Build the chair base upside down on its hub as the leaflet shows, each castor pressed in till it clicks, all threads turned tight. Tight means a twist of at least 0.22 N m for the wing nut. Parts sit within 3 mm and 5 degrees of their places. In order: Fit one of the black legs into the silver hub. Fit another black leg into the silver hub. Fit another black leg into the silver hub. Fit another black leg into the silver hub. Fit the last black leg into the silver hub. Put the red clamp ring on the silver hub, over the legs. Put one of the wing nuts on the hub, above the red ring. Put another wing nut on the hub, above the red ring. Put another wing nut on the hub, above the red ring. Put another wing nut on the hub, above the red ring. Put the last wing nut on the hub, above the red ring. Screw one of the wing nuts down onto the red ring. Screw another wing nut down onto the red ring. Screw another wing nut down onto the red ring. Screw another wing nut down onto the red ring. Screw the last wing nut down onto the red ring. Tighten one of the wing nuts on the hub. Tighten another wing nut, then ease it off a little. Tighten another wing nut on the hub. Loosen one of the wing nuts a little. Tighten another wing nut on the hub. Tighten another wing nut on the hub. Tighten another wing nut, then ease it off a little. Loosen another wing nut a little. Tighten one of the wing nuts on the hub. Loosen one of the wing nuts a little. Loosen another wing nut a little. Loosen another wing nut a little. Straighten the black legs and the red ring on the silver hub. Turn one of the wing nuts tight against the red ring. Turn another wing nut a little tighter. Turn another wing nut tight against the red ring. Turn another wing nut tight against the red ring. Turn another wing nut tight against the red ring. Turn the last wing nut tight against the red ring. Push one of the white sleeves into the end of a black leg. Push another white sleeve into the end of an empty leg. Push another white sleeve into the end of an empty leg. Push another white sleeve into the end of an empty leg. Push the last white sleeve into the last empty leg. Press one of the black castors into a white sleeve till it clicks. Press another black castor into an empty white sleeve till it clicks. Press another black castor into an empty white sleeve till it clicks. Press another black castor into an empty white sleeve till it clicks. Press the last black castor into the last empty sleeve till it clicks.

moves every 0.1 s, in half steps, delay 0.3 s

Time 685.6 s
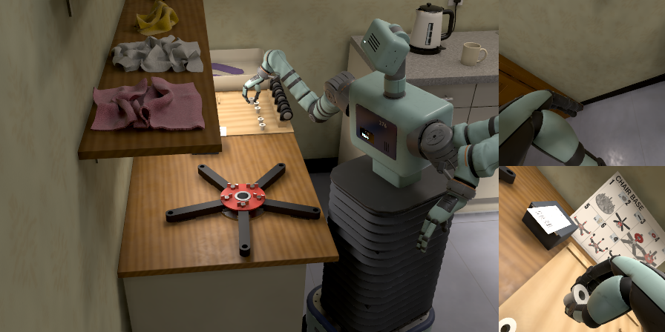C533 R503752762500600501400500490010t513527604i520552605m506548605e574750735 L609709488500600500575500566080t513510603i518411604m503410605e690655538

R455498388497500502500e470516474
R456498390e465514473
R456498390497500502500e459512472
R456496390e454510471
R455496388497498502500e449508467
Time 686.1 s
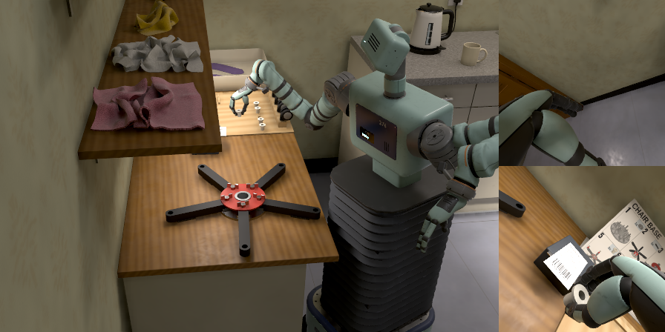C533 R490751731498600500401498490010t513527604i520552605m506548605e569755729 L609709488500600500575500566080t513510603i518411604m503410605e690655538

R455496388498498504500e447506461
R456496390e443506456
R459496390497500502500e442504450
R457498388497500502500e443502445
R456498390e443498438
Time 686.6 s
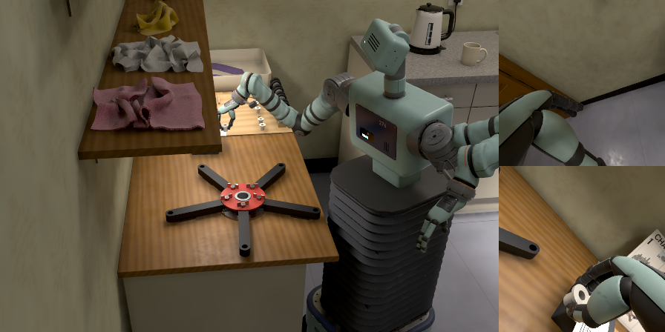C533 R478751700497600500401497490010t513527604i520552605m506548605e555757720 L609709488500600500575500566080t513510603i518411604m503410605e690655538

R456496390498500504500e444496432
R456496390e447494430
R456498390
R457496388
R457496388498498504500
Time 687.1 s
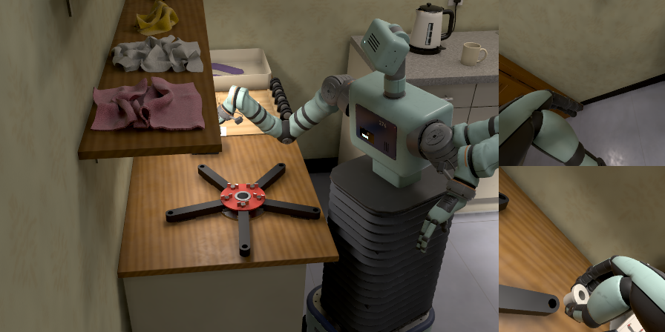C533 R465751670495600498401495490010t513527604i520552605m506548605e539757704 L609709488500600500575500566080t513510603i518411604m503410605e691655538

R456496390
R456498390498500504500
R456502390
R457508391498500504500
R459524395
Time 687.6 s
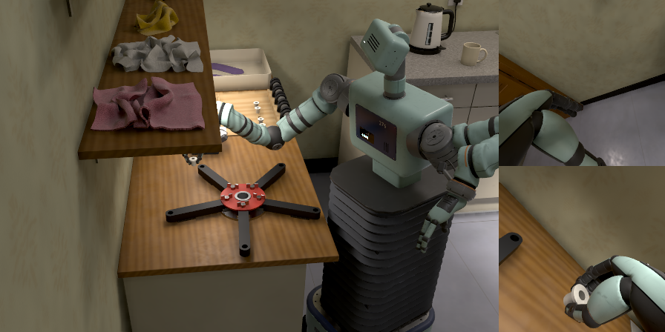C533 R452751639494600498401494490010t513527604i520552605m506548605e525752684 L609709488500600500575500566080t513510603i518411604m503410605e691655539

R461540401
R468552422498498504500
R478560443
R488558469
R496546491
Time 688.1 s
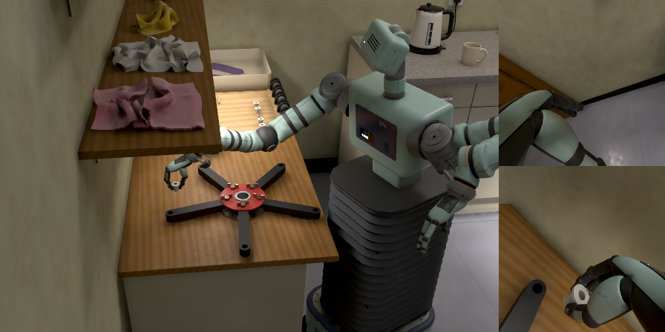C533 R440759610493600498401493490010t513527604i520552605m506548605e518741664 L609709487500600500575500566080t513510603i518411604m503410605e691655539

R500526500
R501508502t500506499i499496500m500498500
R502500503498500501500
Ri499496499
hold
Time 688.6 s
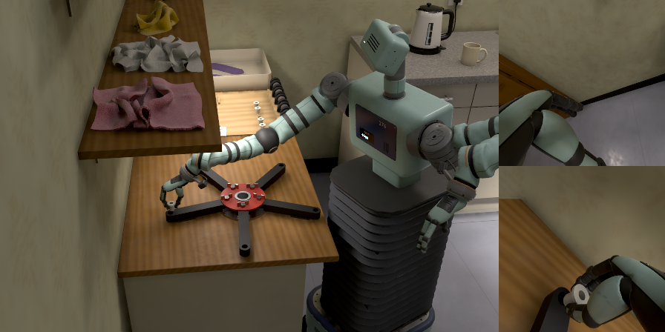C533 R438771603492600497401492490010t513527604i520552605m506548605e518740659 L609709488500600500575500566080t513510603i518411604m503410605e691655539

hold
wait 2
R501496504
hold
hold
R499498498508500502500
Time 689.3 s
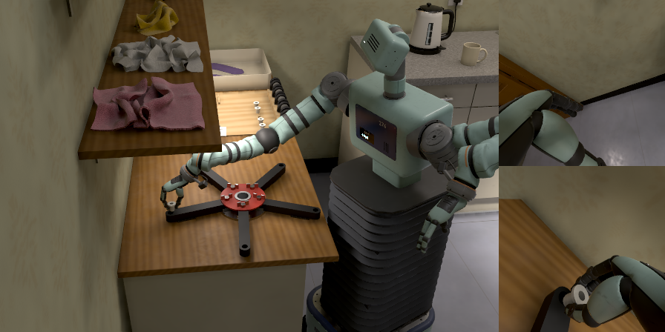C533 R438771604492600497401491490011t513527604i520552605m506548606e518741659 L609709487500600500575500566080t513510603i518411604m503410605e691655539

R498500494515500504500
R497500492515500504500
R497500495511500502500
R500498500506500501500
hold
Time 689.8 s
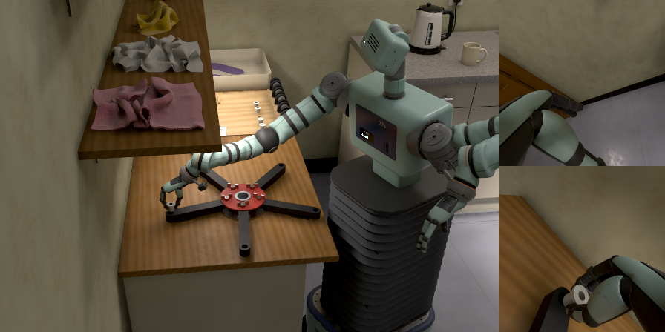C533 R437771603490599502401490489011t513527604i520552605m506548606e518739657 L609709488500600500575500566080t513510603i518411604m503410605e691655539

hold
hold
R501498502
R500500500499500503500
R500502500
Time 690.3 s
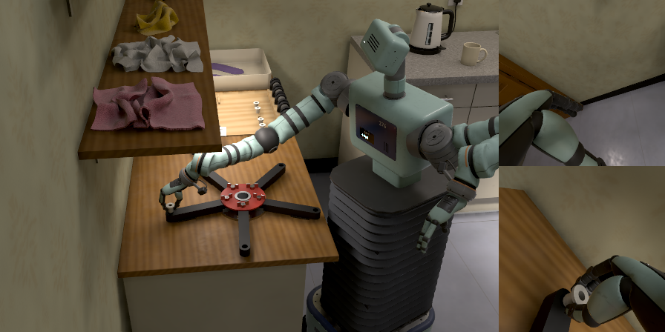C533 R437772602489599508401490489011t513527604i520552605m506548606e517738655 L609709488500600500575500566080t513510603i518411604m503410605e691655539

R501502502
R502502503
R502502503
R501502502
R501502502
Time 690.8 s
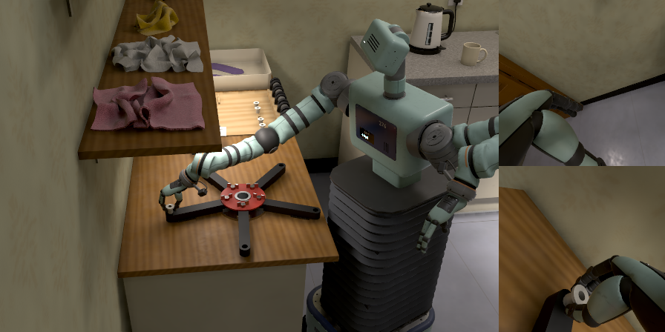C533 R437773602488599508401489489011t513527604i520552605m506548606e518738655 L609709487500600500575500566080t513510603i518411604m503410605e691655539

hold
Rt501507498m499496498
Rt502508498i499495499
Rt502509497i499494498m499495497
R501500502m500496498
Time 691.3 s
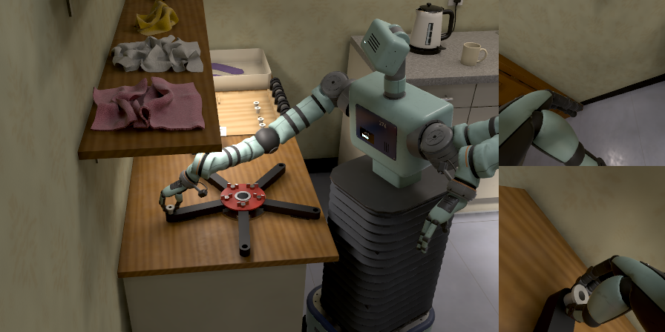C533 R437774602488599508401489489011t513527604i520552605m506548606e518738655 L609709487500600500575500566080t513510603i518411604m503410605e691655539

hold
Rt501507498i499496499m500497499
Rt500502500i500499500m500499500
Rt500499500i500501500m499500500
Rt500498500i500501500m500501500
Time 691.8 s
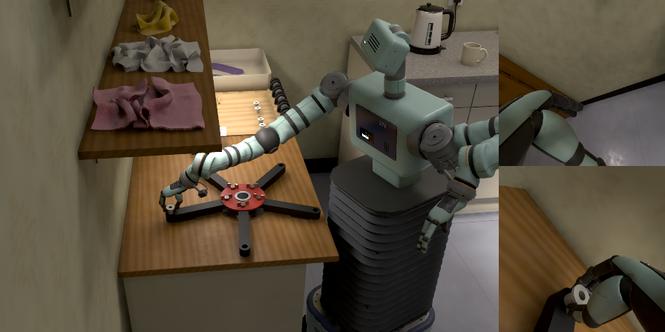C533 R437774602488599508401489489010t513527604i520551605m505548605e518738655 L609709487500600500575500566080t513510603i518411604m503410605e691655539

Rt500498500i500502500m500502499
R502500503t500497500i500502500m500502499
Rt501493501i500505500m500507500
Rt501484501i500511500m500514500
Rt501480501m500514500
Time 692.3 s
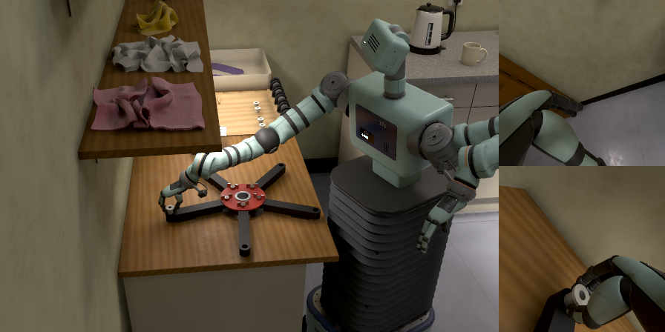C533 R437774602488599508401489489013t512526604i520554605m505550605e518738654 L609709487500600500575500566080t513510603i518411604m503410605e691655539

Rt501480500
Rt500484499
Rt500488499
Rt500491500
Rt500494500
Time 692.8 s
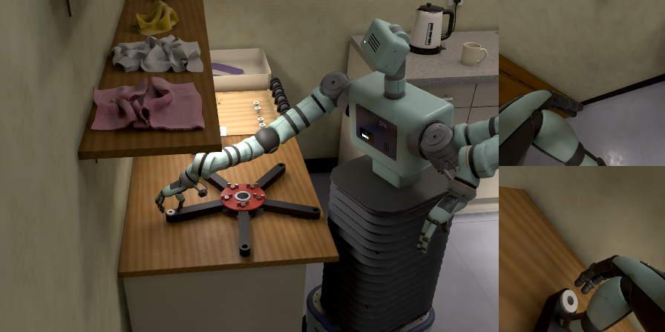C533 R437773602488599508401489489041t513511604i520565605m505565605e518738655 L609709487500600500575500566080t513510603i518411604m503410605e691655539

Rt501496501
Rt501497501
Rt501498501
Rt500499500
Rt500499500
R501492504t501500500
R501478504i500501500m500501500
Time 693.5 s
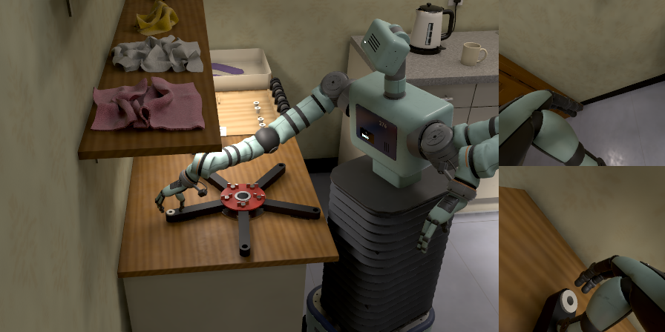C533 R437773602488599508401489489046t513507604i520565605m505566605e518738654 L609709487500600500575500566080t513510603i518411604m503410605e691655539

R501466504t500503500i500501500m501500500
R504460509t500508500i500498500m500498500
R514470527500498500500t499504500i500501500m500501500
R523486547499496498500m500501500e505528550
R531494571499494498500
R539498592499490498500
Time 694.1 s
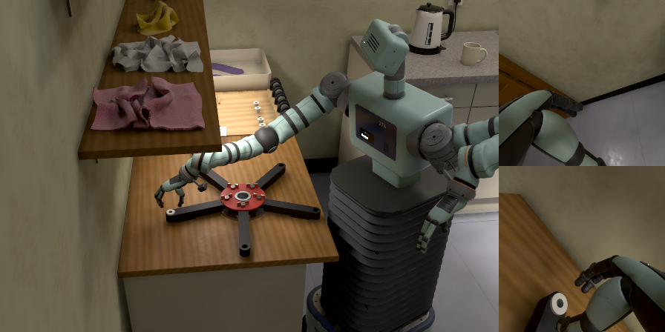C533 R437767603488599508401489489043t513510604i520566605m505566605e517738655 L609709487500600500575500566080t513510603i518411604m503410605e691655539

R545498605499490496500
R549498610499490496500
R550498609501490497500e539528602
R550500609501488497500e541518603
R550500611499488496500
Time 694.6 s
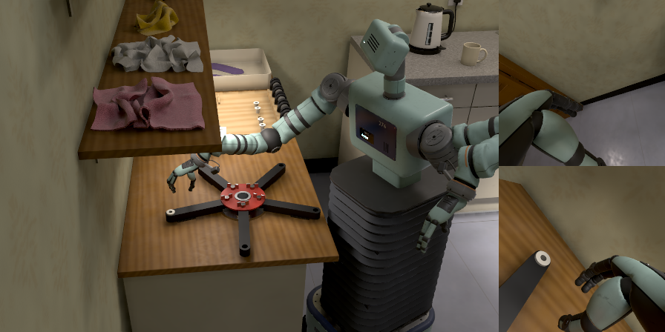C533 R446766623489599506402490482043t513512604i520567605m505567605e523749676 L609709488500600500575500566080t513510603i518411604m503410605e691655539

R550498611499490496500
R550498611499490496500
R550500611499488496500
R549500610499488496500
R550498611499490496500e572486577
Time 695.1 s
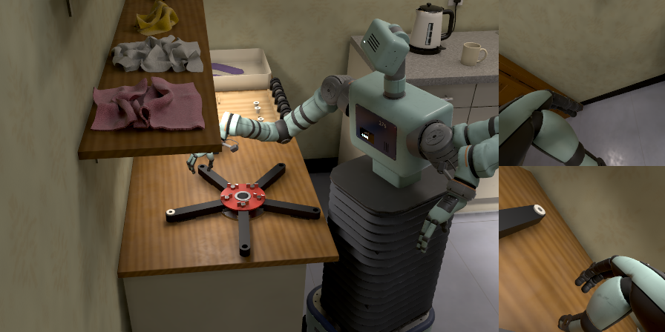C533 R460765653490599504405491471043t513512604i520567605m505567605e536755704 L609709488500600500575500566080t513510603i518411604m503410605e691655539

R550498611499490496500e575484567
R550498611499490496500e578480561
R550498609501490497500e577480552
R550500609502490496500e575480543
R550500611501490494500e570478535
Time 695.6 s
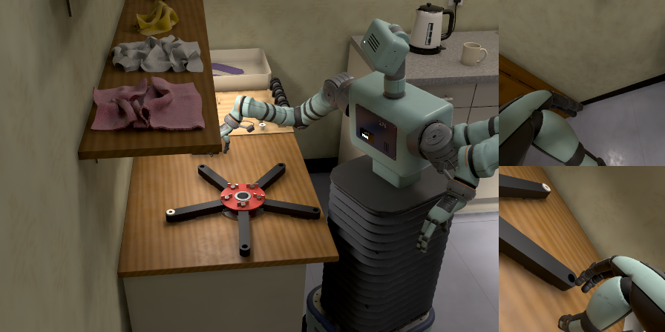C533 R474766683492600502408493461043t513512604i520567605m505567605e556752727 L609709488500600500575500566080t513510603i518411604m503410605e691655538

R550498611499488496500e566478530
R550498611501488497500e560478524
R550498611501490497500e552478520
R550498611499490496500e544476518
R550498611499490496500e536476517
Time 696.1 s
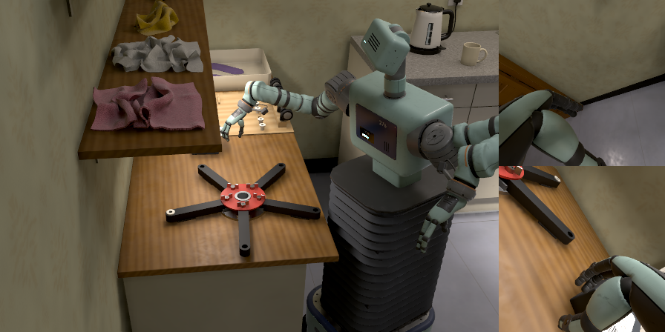C533 R488766713495600501413496451043t513512604i520567605m505567605e577746739 L609709488500600500575500566080t513510603i518411604m503410605e690655538

R551498610501490497500e529476514
R551500610501490497500
R550506609501490497500
R548512605501490497500
R541518591502492496500
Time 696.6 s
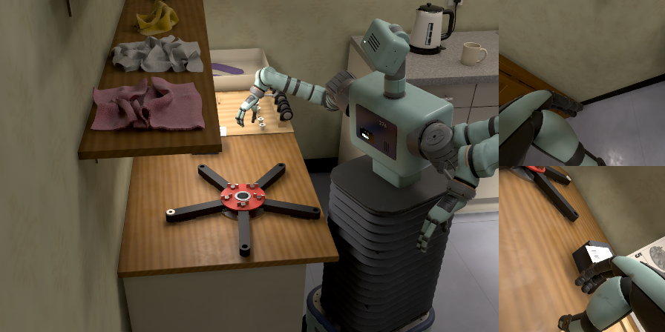C533 R501765744497600500418498442043t513512604i520567605m505567605e588740743 L609709488500600500575500566080t513510603i518411604m503410605e690655538

R534522574502494496500
R523524547502496499500
R513526525
R506518513502500499500
hold
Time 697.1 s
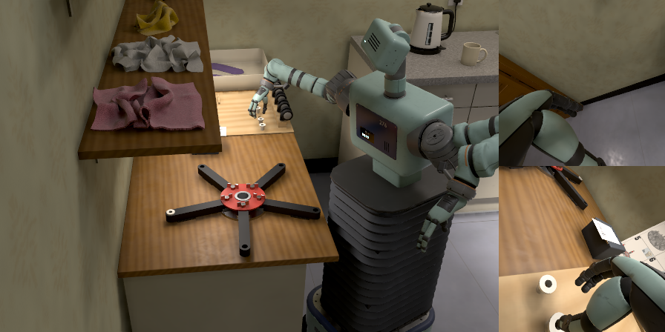C533 R513770769499600500424499435043t513512604i520567605m505567605e588734747 L609709488500600500575500566080t513510603i518411604m503410605e691655538

hold
hold
hold
hold
R501498497
hold
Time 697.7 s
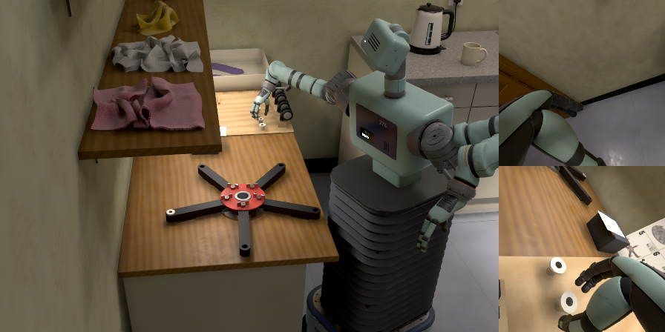C533 R515774773500600500424500434043t513512604i520567605m505567605e587735746 L609709488500600500575500566080t513510603i518411604m503410605e691655538

hold
R502500499
R502506499
R499512498e493514493
R499516498
R500514500
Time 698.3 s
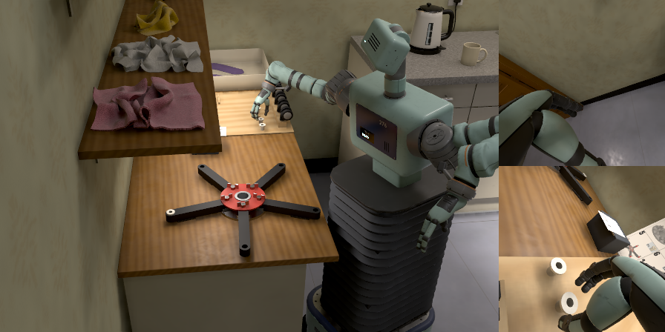C533 R515774773500600500424500435043t513512604i520567605m505567605e587735746 L609709488500600500575500566080t513510603i518411604m503410605e691655538

R502512499
R502510499
R500506500
hold
R502498499
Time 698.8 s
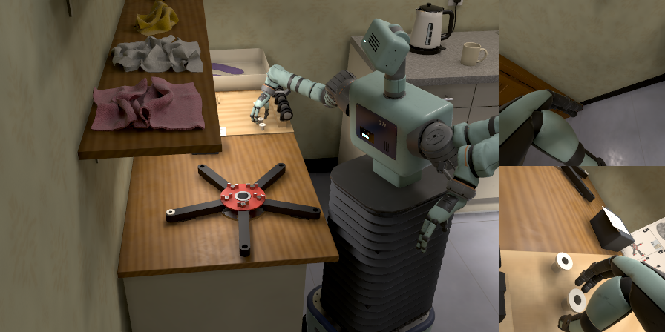C533 R515779772500600500424500434043t513512604i520567605m505567605e586738744 L609709488500600500575500566080t513510603i518411604m503410605e691655538

Rt500503500i500497500m500497500
Rt500505500i500495500m500495500
Rt500505500i500495500
Rt500504500i500495500m500495500
Rt500504500i500495500m500495500
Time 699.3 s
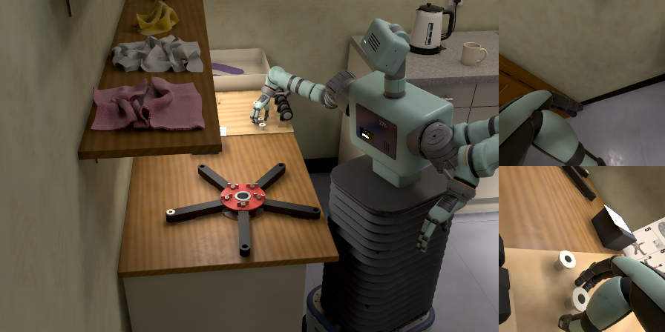C533 R515780772500600500424500435040t513513604i520565605m505565605e586739744 L609709488500600500575500566080t513510603i518411604m503410605e691655538

Rt500504500i500495500m500495500
Rt500504500i500495500m500495500
Rt500504500i500495500m500495500
Rt500504500i500495500m500495500
Rt500505500i500495500m500495500
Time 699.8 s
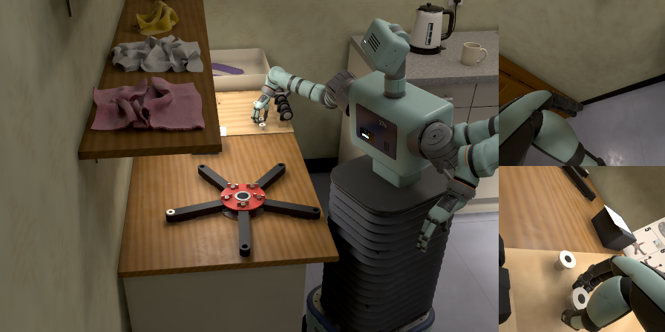C533 R515780772500600500424500435026t513519604i520557605m505557605e586739744 L609709488500600500575500566080t513510603i518411604m503410605e691655538

Rt500505500i500495500m500495500
Rt500505500i500494500m500495500
Rt500501500i500499500m500499500
Rt500506498i499498498m500498498
Rt501510497i499496498m500496498
